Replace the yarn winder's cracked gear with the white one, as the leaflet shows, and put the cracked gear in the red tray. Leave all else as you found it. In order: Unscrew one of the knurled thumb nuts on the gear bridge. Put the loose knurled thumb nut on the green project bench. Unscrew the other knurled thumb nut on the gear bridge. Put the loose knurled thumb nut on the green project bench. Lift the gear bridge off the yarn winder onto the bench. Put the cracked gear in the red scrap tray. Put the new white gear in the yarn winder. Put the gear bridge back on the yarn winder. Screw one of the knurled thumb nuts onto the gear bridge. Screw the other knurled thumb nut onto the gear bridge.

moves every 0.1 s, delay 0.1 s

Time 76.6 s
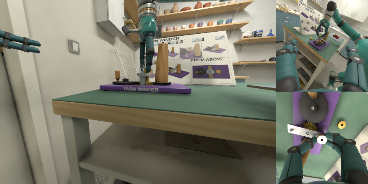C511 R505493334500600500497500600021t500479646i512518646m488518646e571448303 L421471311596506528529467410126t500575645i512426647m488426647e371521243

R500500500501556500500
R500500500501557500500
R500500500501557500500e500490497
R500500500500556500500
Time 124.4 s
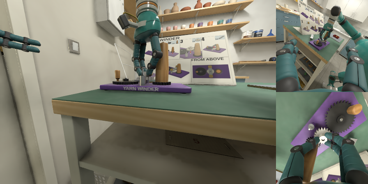C511 R503497323500600500444500583011t500486645i512515647m488513646e574442301 L421471311596506528529467410126t500575645i512426647m488426647e371521243

R500506500
R501506500
R501505500
R501505500
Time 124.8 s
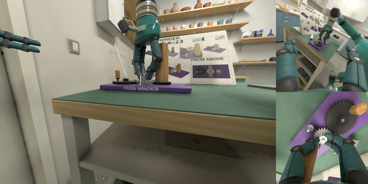C511 R503499323500600500444500583011t500486645i512515647m488513646e574443301 L421471311596506528529467410126t500575645i512426647m488426647e371521243

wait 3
Rt500504499i500496499m500496499
Rt500501500i500499500m500499500
Rt500498500i500501500m500502500
R500500500t500497500i500503500m500503500
R500492500t500496500i500504500m500504500
R500481501t500494500i500506500m500506500
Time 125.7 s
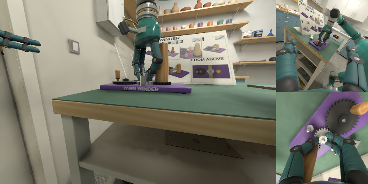C511 R503500323500600500445500583015t500484645i512517647m488515647e574444301 L421471311596506528529467410126t500575645i512426647m488426647e371521243

R500470504
R500468507500502500500i500502500
R500474511500511500500t500490500i500509500m500510500e493485496
R500483514500522499500t500482500i500516500m500517500
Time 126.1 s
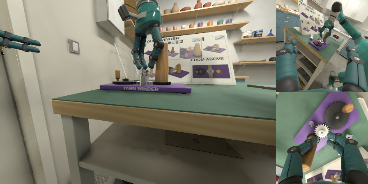C511 R503488326499600500447500585027t500478646i512523647m488521647e572438300 L421471311596506528529467410126t500575645i512426647m488426647e371521243

R501490514501530499500t500476500i500523500m500524500
R501495514501533500500t500474500i500526500m500527500
R501496516501534501500t500474500i500527500m500528500
R501497519501535500500t500476499i500524499m500524499
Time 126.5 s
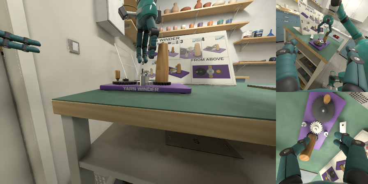C511 R503484332500600500489500599082t500450646i512549648m488549647e569435299 L421471311596506528529467410126t500575645i512426647m488426647e371521243

R501497520500534500500t500484499i500515499e489495500
R500497520500534500500t500491499e490494498
R500496520501534500500
R501497520501534500500t500499500
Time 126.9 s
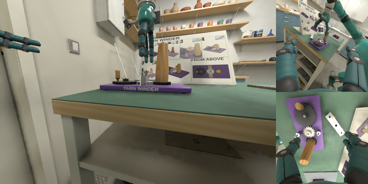C511 R504483339500600499534501594120t500431645i512568647m488567647e565434299 L421471311596506528529467410126t500575645i512426647m488426647e371521243

R501497520501534500500
R501497520501534500500t500501500
R501498516501534500500
R501501511501531500500
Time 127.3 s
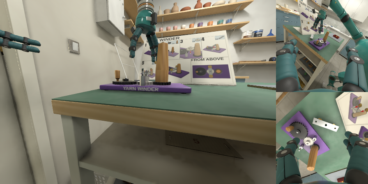C511 R504481348500600500576500565121t500430645i512568647m488568646e560434300 L421471311596506528529467410126t500575645i512426647m488426647e371521243

R500510510501520500500
R500520510
R500523507500501500500
R500520502
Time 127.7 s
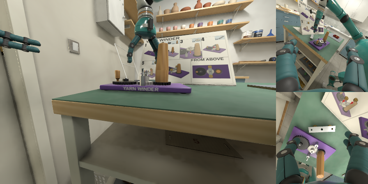C511 R504487353500600500592500539120t500431645i512568647m488568646e557437301 L421471311596506528529467410126t500575645i512426647m488426647e371521243

R500513500
R501506500
R500502500
hold
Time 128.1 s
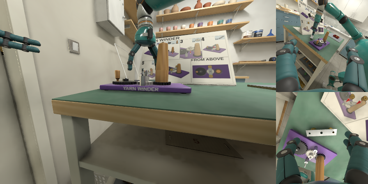C511 R504491354500600500592500539120t500431645i512568647m488568646e558439302 L421471311596506528529467410126t500575645i512426647m488426647e371521243

hold
hold
R499510499
R498519499
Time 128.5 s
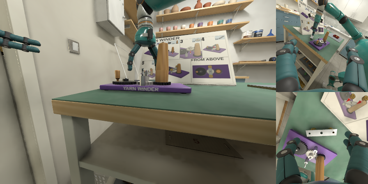C511 R504492353500600500592500539120t500431645i512568647m488568646e558439302 L421471311596506528529467410126t500575645i512426647m488426647e371521243

R499522499e502506502
R499518500
R500515500
R500512500t500504500i500497500m500495500
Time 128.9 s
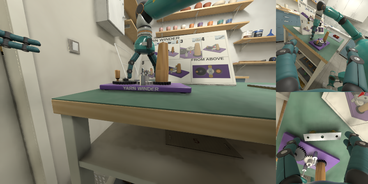C511 R504500353500600500592500539120t500431645i512568647m488568646e559441303 L421471311596506528529467410126t500575645i512426647m488426647e371521243

R500507500t500512500i500489500m500488500
R500503500500501500500i500489500
Rt500505500i500499499m500500501
Rt500500502i500501501m500499501
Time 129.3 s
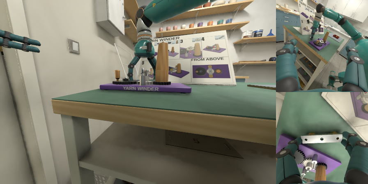C511 R504503353500600500592500539106t500437645i512561647m488561646e559443303 L421471311596506528529467410126t500575645i512426647m488426647e371521243

Rt500504503i500498502m500495502
Rt500507502i500494502m500492501
hold
R500500500t500509501i500493501m500491501
hold
Rt500509501m500491501
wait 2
R500495500
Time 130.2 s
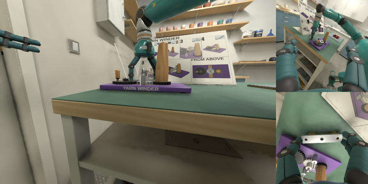C511 R504503353500600500592500539106t500438646i512561648m488560647e559443303 L421471311596506528529467410126t500575645i512426647m488426647e371521243

R500490500
R499485499
R499481497500498500500
R499477491500492500500
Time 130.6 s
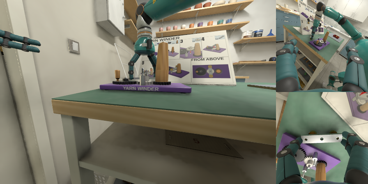C511 R504499353500600500592500539106t500438646i512561648m488560647e559440303 L421471311596506528529467410126t500575645i512426647m488426647e371521243

R499476483500484500500
R499477474500476500500
R499477468499470500500
R499476465499468499500
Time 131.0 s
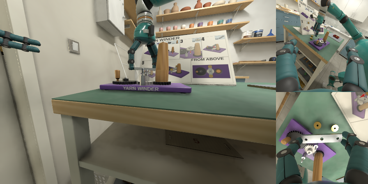C511 R503489344500600501578500563106t500438646i512561648m488560647e564435300 L421471311596506528528467410126t500575645i512426647m488426647e371521243

R498476464499467500500e513485491
R498479467499468500500
R498483470499469500500
R499496478499478500500
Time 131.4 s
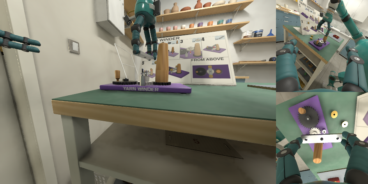C511 R502480331500600500544500590106t500438646i512561648m488560647e568431297 L421471311596506528528467410126t500575645i512426647m488426647e371521243

R499508485499489500500
R499515493
R500516498
R500511500
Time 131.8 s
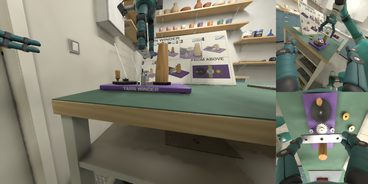C511 R502482324500600500524500597106t500438646i512561648m488560647e571432297 L421471311596506528529467410126t500575645i512426647m488426647e371521243

R500505500500500500500
hold
hold
hold
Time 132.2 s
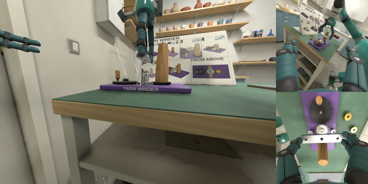C511 R502485324500600500524500597106t500438646i512561648m488560647e571433298 L421471311596506528529467410126t500575645i512426647m488426647e371521243

R501505500500499500500
R501510500
R501512500
R500510500
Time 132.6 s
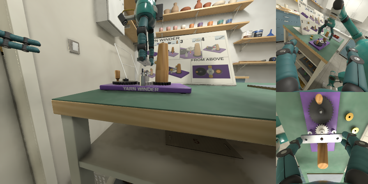C511 R502488324500600500523500597106t500438646i512561648m488560647e572434298 L421471311596506528529467410126t500575645i512426647m488426647e371521243

R500506500
hold
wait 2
R500502500e500498499
R500504500e500498499
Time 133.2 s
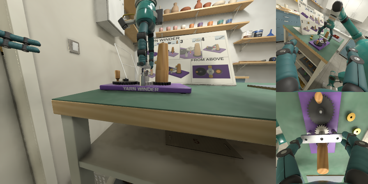C511 R502490324500600500523500597106t500438646i512561648m488560647e572435299 L421471311596506528529467410126t500575645i512426647m488426647e371521243

R500505499
R500505499
R500505500
R500505500
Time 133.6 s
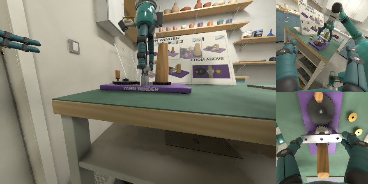C511 R502492324500600500523500597106t500438646i512561648m488560647e572435299 L421471311596506528529467410126t500575645i512426647m488426647e371521243

R500505500
R500505500
R500505500
R500505500
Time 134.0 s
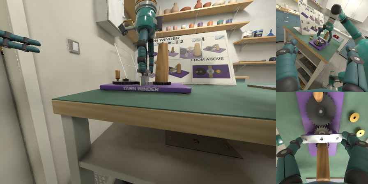C511 R502495324500600500523500597106t500438646i512561648m488560647e572437299 L421471311596506528529467410126t500575645i512426647m488426647e371521243

R500505500
R500504500
hold
R500499500
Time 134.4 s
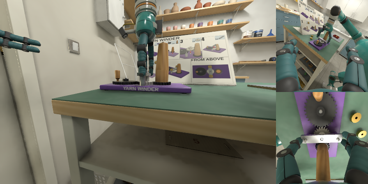C511 R502497324500600500524500597106t500438646i512561648m488560647e572437299 L421471311596506528529467410126t500575645i512426647m488426647e371521243

hold
R500500500
hold
hold
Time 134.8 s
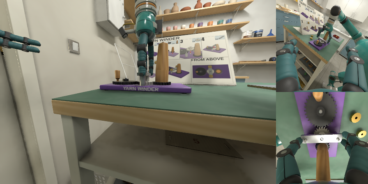C511 R502497324500600500524500597106t500438646i512561648m488560647e572437299 L421471311596506528529467410126t500575645i512426647m488426647e371521243

hold
Rt500507501i500495501m500493501
Rt500502500i500498500m500498500
Rt500499500i500501500m500501500
R500499500t500498500i500502500m500502500
R500490500t500497500i500504500m500503500
R500480501500499500500t500501500i500498499m500500499
R502471507i500490499m500500499
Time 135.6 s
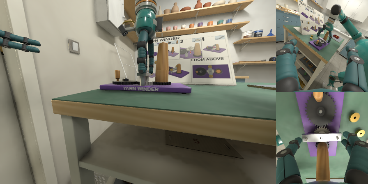C511 R502494324500600500523500597112t500435646i512564647m488563647e572437299 L421471311596506528529467410126t500575645i512426647m488426647e371521243

R504465515500498500500m500501500
R507466525500495500500i500489500m500501501
R510469534500493500500t500499500i500488500
R511470539500493499500i500488500
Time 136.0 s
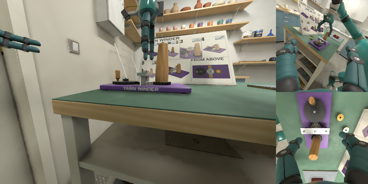C511 R505480332500600500518500598104t500437646i512551647m488564647e570433298 L421471311596506528529467410126t500575645i512426647m488426647e371521243

R511470540500493499500i500488500m500501500
R511472540500492500500i500488500
R511478539501492500500i500488500
R508503530501494499500i500488500
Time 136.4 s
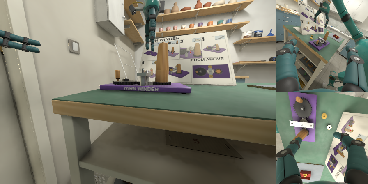C511 R510467349499600499507501600097t500436646i512537647m488564647e561432299 L421471311596506528529467410126t500575645i512426647m488426647e371521243

R506529521t500504500i500496500
R503546511t500510500i500499499m500496500e511518507
R502547504t500507500i500496500m500497500
R500541500t500512500i500495500m500490500
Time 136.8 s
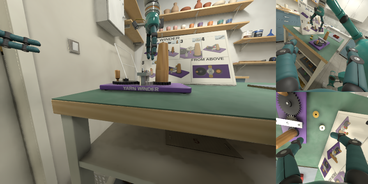C511 R512480357501600500503500600087t500442646i512530646m488562647e558437301 L421471311596507528529467410126t500575645i512426647m488426647e371521243

R500534500500500501500t500514499m500489499
R500526500t500513500i500497500m500489500
R500521500t500510500i500498500m500488500
R500513500t500507500m500487500
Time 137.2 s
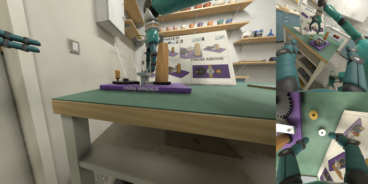C511 R512494357500600500503500600062t500458646i512524646m488549647e563444304 L421471311596506528529467410126t500575645i512426647m488426647e371521243

R501506500t500511500m500488500
Rt500512500m500488500
R500500500t500512500m500488500
Rt500506500m500488500
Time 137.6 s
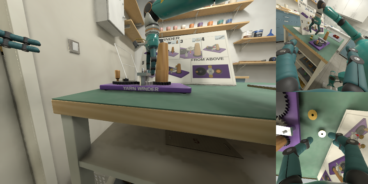C511 R512496357500600500503500600044t500469646i512524646m488536647e564445304 L421471311596506528529467410126t500575645i512426647m488426647e371521243

Rt500502499i500499500m500499500
Rt500506498i500496499m500498499
R500507499t500502500i500500501m500495500
R499515499t500504500i500498500m500496500
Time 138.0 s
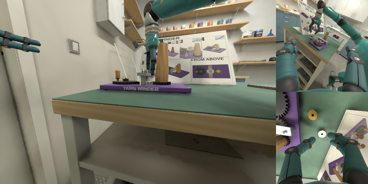C511 R512497357500600500503500600032t500476645i512522646m488528646e564445304 L421471311596506528529467410126t500575645i512426647m488426647e371521243

R500519500t500506499i500495499m500493499
R500516500t500499500i500501500m500499500
R500514499m500499500
R500511499t500500501i500499501m500499501
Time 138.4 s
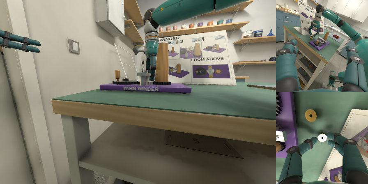C511 R512503357500600500503500600027t500478645i512521646m488524646e565448304 L421471311596506528529467410126t500575645i512426647m488426647e371521243

R500508500t500504500i500495500m500490500
Rt500504500m500490500
Rt500504500i500494500m500495500
R500499500t500500501i500499500
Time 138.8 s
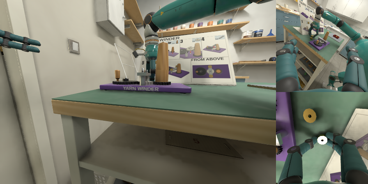C511 R512506356500600500503500600021t500480645i512518647m488517647e565450305 L421471311596506528529467410126t500575645i512426647m488426647e371521243

Rt500504499i500498499m500498499
Rt500507497i500496498m500495498
Rt500508497
Rt500508497i500494498m500493498
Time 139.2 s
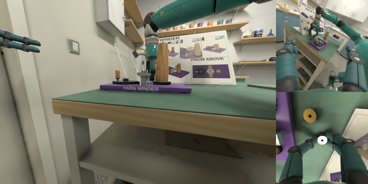C511 R512506356500600500503500600019t500481645i512516646m488517647e565450305 L421471311596506528529467410126t500575645i512426647m488426647e371521243

Rt500507498
hold
hold
R500492499
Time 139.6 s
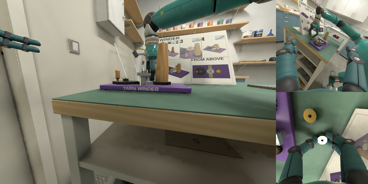C511 R512506356500600500503500600018t500481645i512516646m488517647e565450305 L421471311596506528529467410126t500575645i512426647m488426647e371521243

R499482498
R497472491500497500500
R494466482500494499500
R492464474500493500500e506476491
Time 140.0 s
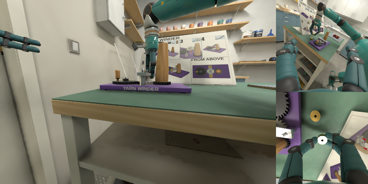C511 R511497354500600500500500600018t500481645i512516646m488517647e565446304 L421471311596506528529467410126t500575645i512426647m488426647e371521243

R490465469500492500500
R490466467500490500500
R490468468499490500500
R492482474499493500500
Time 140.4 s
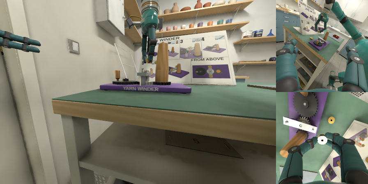C511 R507482341500600501487499599018t500481645i512516646m488517647e568437300 L421471311596506528528467410126t500575645i512426647m488426647e371521243

R494501483499496500500i500495499
R498513493
R500515498500499500500
R500510500
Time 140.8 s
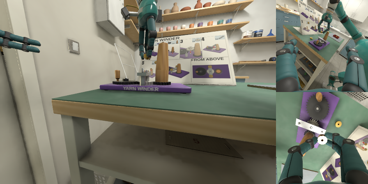C511 R505483334500600500481500598018t500481645i512516647m488517647e569435299 L421471311596506528529467410126t500575645i512426647m488426647e371521243

hold
hold
R500500500
hold
R500505500
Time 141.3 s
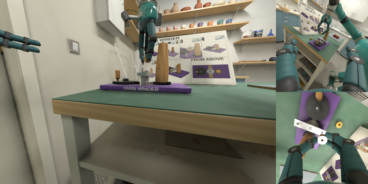C511 R505484334500600500481500598018t500481645i512516647m488517647e570436300 L421471311596506528529467410126t500575645i512426647m488426647e371521243

R500511500
R500513500
R500510500
R500506500
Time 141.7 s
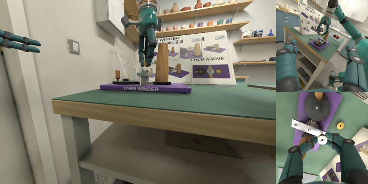C511 R504489334500600500481500598018t500481645i512516647m488517647e570439300 L421471311596506528529467410126t500575645i512426647m488426647e371521243

hold
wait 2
R500500500
R501502500
R501504500
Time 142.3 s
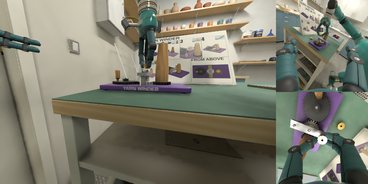C511 R504490334500600500481500598018t500481645i512516647m488517647e570439301 L421471311596506528529467410126t500575645i512426647m488426647e371521243

R500505500
R500505500
R500505500
R500504500
